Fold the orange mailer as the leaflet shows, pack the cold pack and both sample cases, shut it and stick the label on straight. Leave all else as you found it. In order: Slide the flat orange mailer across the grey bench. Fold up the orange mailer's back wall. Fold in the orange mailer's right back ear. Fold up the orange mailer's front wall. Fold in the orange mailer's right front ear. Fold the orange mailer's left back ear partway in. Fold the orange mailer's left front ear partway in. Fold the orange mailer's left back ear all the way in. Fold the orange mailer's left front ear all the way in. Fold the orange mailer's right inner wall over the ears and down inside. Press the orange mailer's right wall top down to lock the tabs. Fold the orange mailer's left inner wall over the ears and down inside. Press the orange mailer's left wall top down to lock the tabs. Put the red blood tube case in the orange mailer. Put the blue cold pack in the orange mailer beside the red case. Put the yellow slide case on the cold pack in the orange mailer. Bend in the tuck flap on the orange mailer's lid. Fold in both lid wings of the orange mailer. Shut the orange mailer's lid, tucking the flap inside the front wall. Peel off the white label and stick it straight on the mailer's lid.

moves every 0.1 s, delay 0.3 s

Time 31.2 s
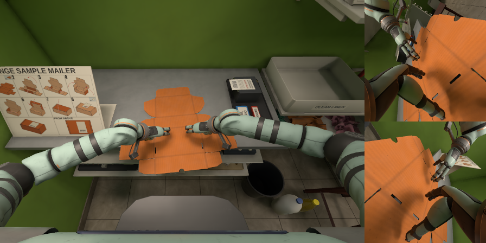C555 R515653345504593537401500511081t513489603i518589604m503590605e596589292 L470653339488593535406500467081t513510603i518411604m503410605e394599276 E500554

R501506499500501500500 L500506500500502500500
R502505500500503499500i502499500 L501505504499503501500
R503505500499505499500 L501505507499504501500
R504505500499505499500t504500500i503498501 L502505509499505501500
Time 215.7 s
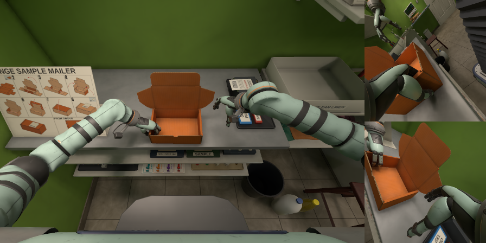C555 R537623345495600498456500590076t512495605i517584605m503584606e609582283 L464655342504600500401504490011t512471604i518448605m503447604e400600281 E500554

R498499499 L498455499500499499500t500499500i500501500m501503500
L494456499498495496500
L488463499496491493500
L482473499494486488500
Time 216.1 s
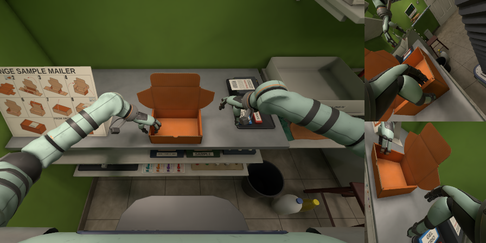C555 R541623345500600500449500586076t512495605i517584605m503584606e613579281 L464644342504600500401504489026t513480604i518442605m503440605e397597282 E500554

L477483499492482484500
L474488499491480483500
L474488499491479483500
L474488498491479483500
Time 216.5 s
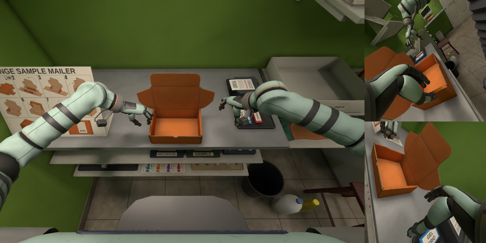C555 R541623345500600500449500586076t512495605i517584605m503584606e613579281 L458630341518598495405516472022t513478605i518444605m504443605e389591280 E500554

L475488497491480483500
L476489497491480483500
L476489498491480483500
L475489498491480484500
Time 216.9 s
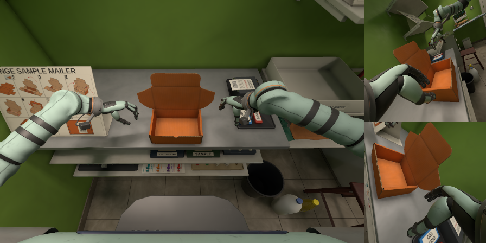C555 R541623345500600500449500586076t512495605i517584605m503584606e613579281 L448624341545589492425532442022t513478605i518444605m504443605e382592267 E500554

L478490497492481485500
L488493498496489491500
L497497499
L501499499500500500500
